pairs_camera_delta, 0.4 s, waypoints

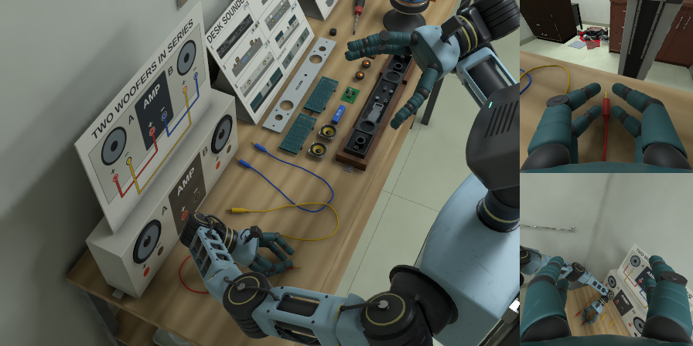R 182 -139 897, -86 50 -6, -51 -84 19, 112, tips 19 -66 131, 19 66 131, -19 66 131, -19 -66 131. L 57 206 1366, 89 34 30, -11 81 -58, 14, tips 19 15 131, 19 -15 131, -19 -15 131, -19 15 131. Base. Camera 1266, -1 -58 -81

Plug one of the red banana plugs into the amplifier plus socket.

R: position x=+0 y=+0 z=+0 rotation rx=+0.0 ry=-0.1 rz=+0.0 | L: position x=+0 y=+6 z=+9 rotation rx=+0.1 ry=-0.1 rz=+0.0 grip=+1 thumb thumb_x=+0 thumb_y=+0 thumb_z=+0 index index_x=+0 index_y=-1 index_z=+0 middle middle_x=+0 middle_y=-1 middle_z=+0 ring ring_x=+0 ring_y=+1 ring_z=+0
